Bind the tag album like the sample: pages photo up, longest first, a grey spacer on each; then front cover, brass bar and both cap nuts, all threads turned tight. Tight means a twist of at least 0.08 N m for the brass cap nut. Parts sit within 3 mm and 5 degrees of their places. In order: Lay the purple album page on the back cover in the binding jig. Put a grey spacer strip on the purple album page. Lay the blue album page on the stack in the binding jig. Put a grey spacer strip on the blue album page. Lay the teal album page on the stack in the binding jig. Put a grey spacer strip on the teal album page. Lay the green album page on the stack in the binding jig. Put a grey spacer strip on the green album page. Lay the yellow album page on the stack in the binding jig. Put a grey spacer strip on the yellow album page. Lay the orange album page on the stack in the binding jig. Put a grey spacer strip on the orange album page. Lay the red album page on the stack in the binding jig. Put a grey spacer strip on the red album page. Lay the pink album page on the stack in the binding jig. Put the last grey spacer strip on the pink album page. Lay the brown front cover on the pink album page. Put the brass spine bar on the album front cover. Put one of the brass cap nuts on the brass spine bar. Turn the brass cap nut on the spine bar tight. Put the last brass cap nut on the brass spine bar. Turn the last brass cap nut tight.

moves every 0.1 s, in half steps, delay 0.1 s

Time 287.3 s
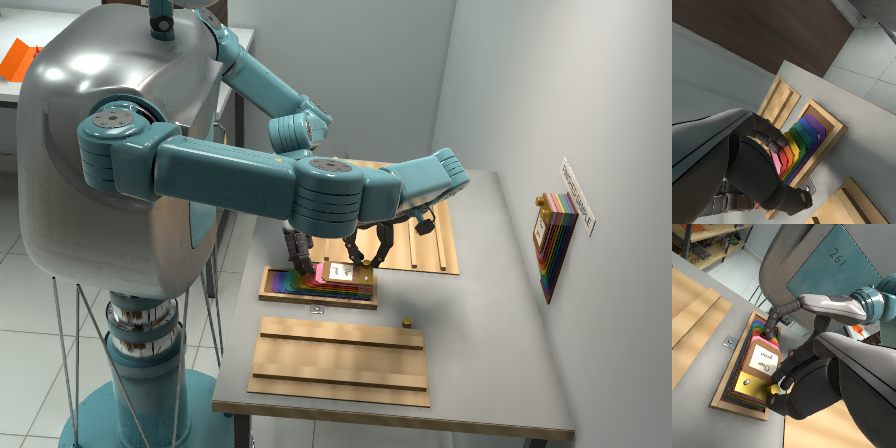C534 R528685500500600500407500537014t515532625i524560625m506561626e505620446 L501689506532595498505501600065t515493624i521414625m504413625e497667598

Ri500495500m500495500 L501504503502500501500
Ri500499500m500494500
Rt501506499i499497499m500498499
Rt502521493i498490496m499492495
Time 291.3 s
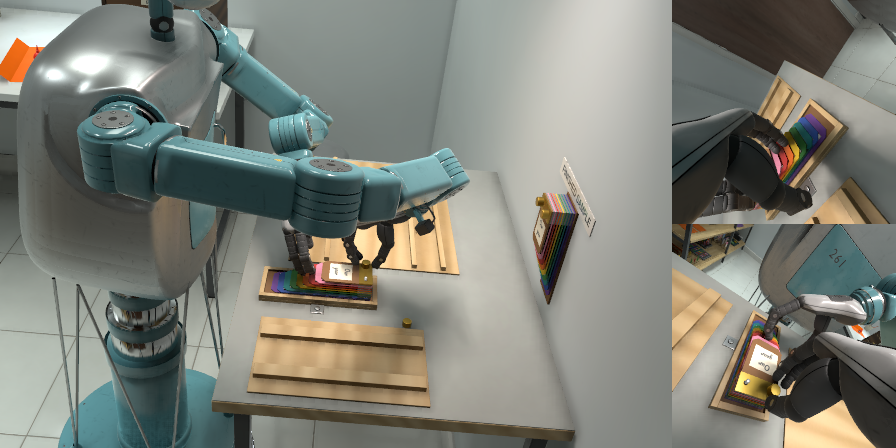C534 R528685500500600500407500538018t516530625i524563625m506562626e505620446 L501689506531595497506501600065t515493624i521414625m504413625e497667598

Rt500505500i500495500m500494500
Rt499500500i500495500m500494500
Ri500495500m500494500
Rt500504499i500498499m500498499
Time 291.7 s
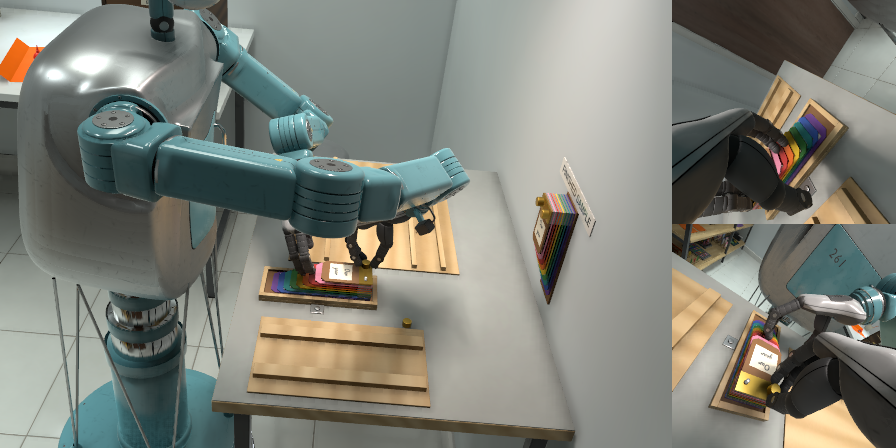C534 R528685500500600500407500538010t515532625i524559626m507555626e505620446 L501689506531595497505501600065t515493624i521414625m504413625e497667598

Rt502520494i498493497m499493496
Rt504534486i497487494m499488492
Rt504533485i497485494m499487492 Lm501500501
Rt505529487m499490495
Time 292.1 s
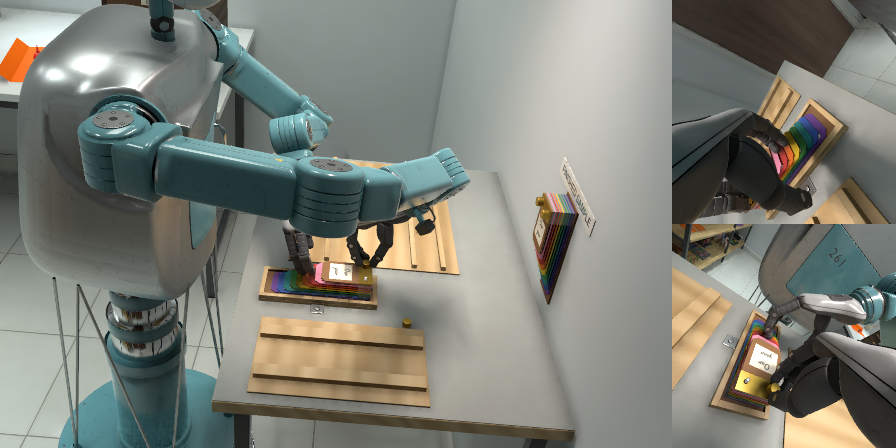C534 R528685501500600500407500538004t514536624i524558625m507552624e505620446 L501689506531595497505501600065t515493624i521414625m504413625e497667598

Rt507531485i496482492m498490494
Rt508530484m498490494
Rm499488493
hold
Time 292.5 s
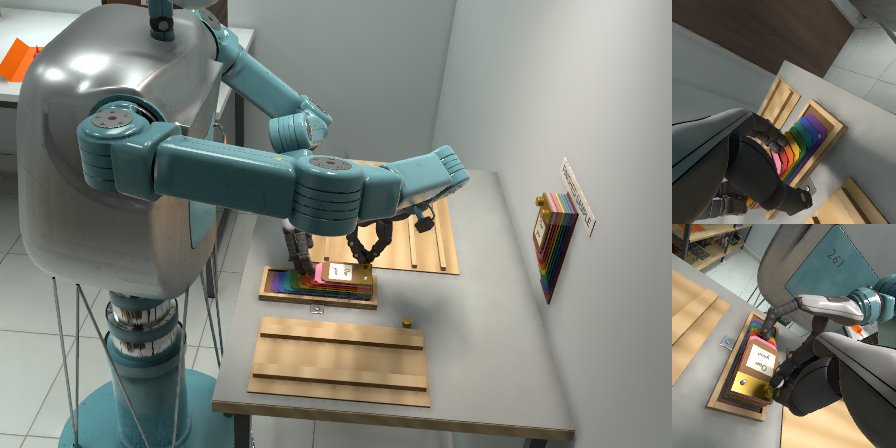C534 R528684501500600500407500538000t512542622i524553623m505549622e505619447 L501689506532595497505501600065t515493624i521414625m504413626e497667598

R501510494
R501520494 Lm500501500
R501526494498512499500
R501526494498554499500e484506451
R501528494498592499500e470498420
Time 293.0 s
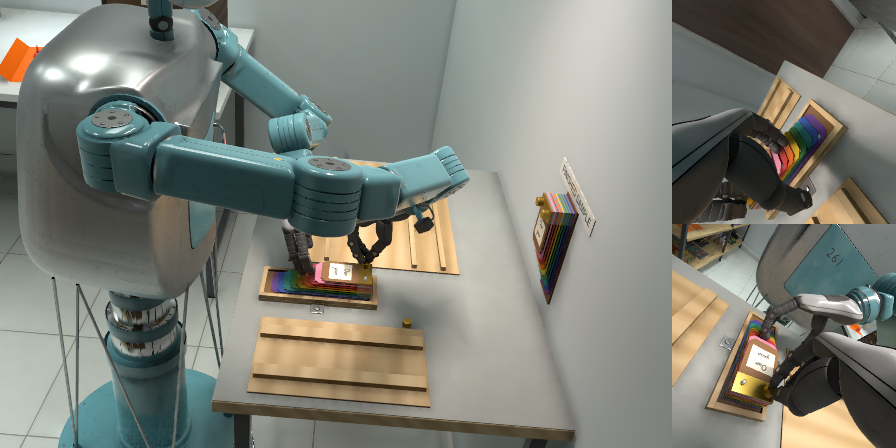C534 R528684501500600500409500541000t512542622i524552623m504548622e505620446 L501689506532595497505501600065t515493624i521414625m504413625e497667598

R503526495500610500500e458494406
R503526495500612500500e455488414
R501526494500608500500e456474428
R501526494500598500500t510525487i497491497e465464452
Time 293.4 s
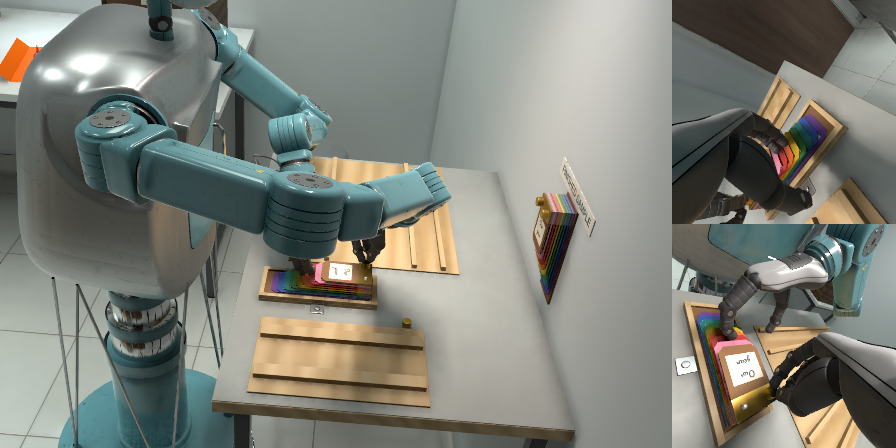C534 R528684501501600500460501592000t509545621i524550622m503551623e498616429 L501689506532595497505501600065t515493624i521414625m504413625e497667598

R500524493502560501500t510525487m502485492e480476474
R495524493501522503500t510525486 Lm501500500
Rt509526486i498495498m501484491
Rm501483491
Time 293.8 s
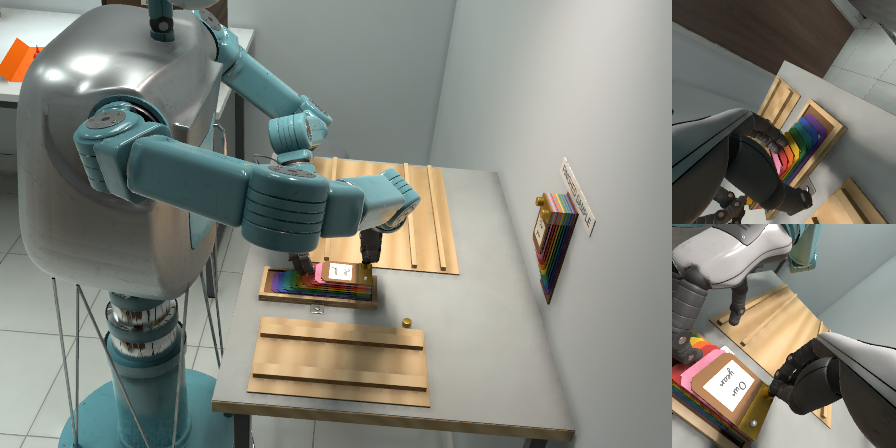C534 R529685501501600501505499600000t511547620i522543619m504552624e493609422 L501689506531595497505501600065t515493624i521414625m504413625e497668598

R491522495t508522488i499497499m500484491
R491516495t507518492i500499501m499486493
R491510495t507515493i500501501m499487493
R491504495t505508497i501506503m499492496
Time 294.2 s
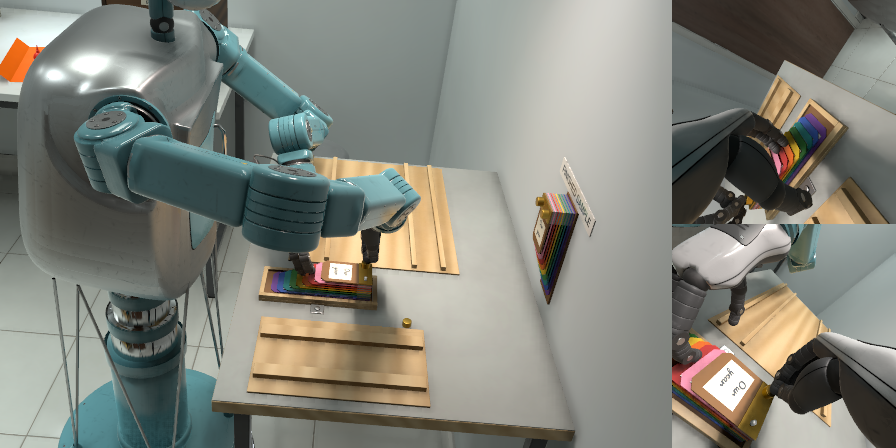C534 R529684501501600500506500600000t511548620i521543619m507553625e493609422 L501689506531595497505501600065t515493624i521414625m504413625e497668598

R490500497t504499501i502509504m499497498 Lm500500501
Rt504485504i503516505m502508500
R491502499t504480504i503521505m501512500
Rt505480503i503520504
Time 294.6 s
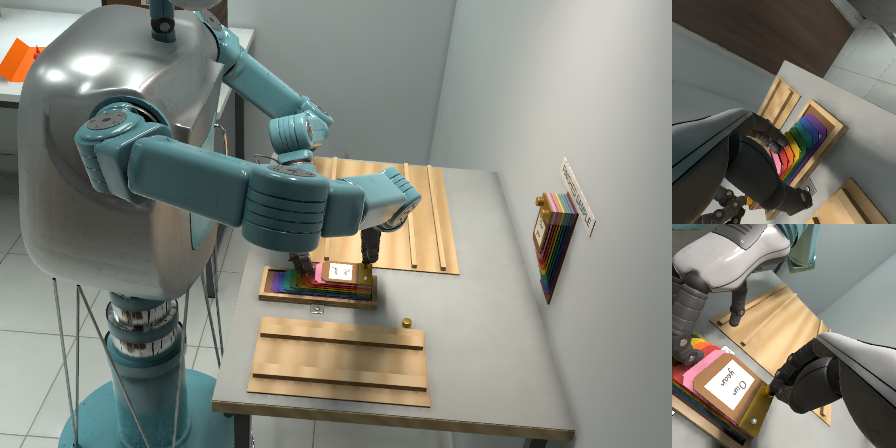C534 R529684501501600500505500600000t511546621i522547621m506556625e493609422 L501689506531595497506501600065t515493624i521414625m504414625e497668598

Rt504485501i501517503
Rt502493500i499505500
Rt500499500i499500500m500501500 Lm501499501
Rt499503500
